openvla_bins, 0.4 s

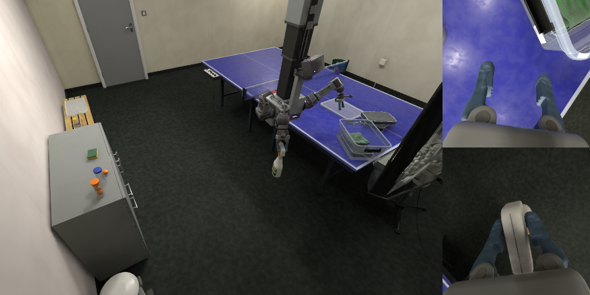R 365 14 1376, 1 98 18, -100 2 -4, 23. L 1122 -373 2141, 29 89 36, -70 45 -55, 57. Base. Camera 1227, 1 -76 -65

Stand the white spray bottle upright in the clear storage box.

128 128 128 128 128 128 0 128 128 128 128 128 128 203 128 129 142
